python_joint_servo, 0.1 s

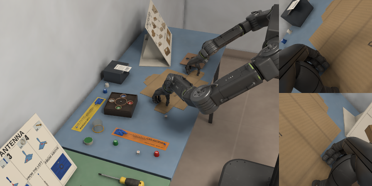R joints 38 54 -72 101 24 -53 66, 491 -250 795, -7 1 -100, 100 -5 -7, 40, tips 13 13 104, 17 66 105, 4 66 105, -10 66 102, -23 68 92. L joints 51 26 -79 77 37 -48 39, 565 69 794, -6 2 -100, -92 39 7, 40, tips 13 -13 105, 18 -65 105, 4 -66 105, -10 -66 102, -23 -68 92. Torso joints 781. Base. Camera 100 1429 1920, 32 -74 -60, -92 -38 -3
right.servo_j([0.672, 0.943, -1.262, 1.758, 0.424, -0.927, 1.155])
right.gripper.move(0.040)
right.move_thumb(0.013, 0.013, 0.104)
right.move_index(0.017, 0.066, 0.105)
right.move_middle(0.004, 0.066, 0.105)
right.move_ring(-0.010, 0.066, 0.102)
right.move_little(-0.023, 0.068, 0.092)
left.servo_j([0.896, 0.455, -1.386, 1.347, 0.641, -0.833, 0.686])
left.gripper.move(0.040)
left.move_thumb(0.013, -0.013, 0.105)
left.move_index(0.018, -0.065, 0.105)
left.move_middle(0.004, -0.066, 0.105)
left.move_ring(-0.010, -0.066, 0.102)
left.move_little(-0.023, -0.068, 0.092)
torso.move(0.781)
base.move(0.000, 0.000, 0.000)

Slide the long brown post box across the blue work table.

right.servo_j([0.655, 0.962, -1.263, 1.790, 0.407, -0.934, 1.170])
right.gripper.move(0.041)
right.move_ring(-0.010, 0.067, 0.102)
left.servo_j([0.880, 0.475, -1.385, 1.404, 0.603, -0.860, 0.726])
left.move_ring(-0.010, -0.067, 0.102)
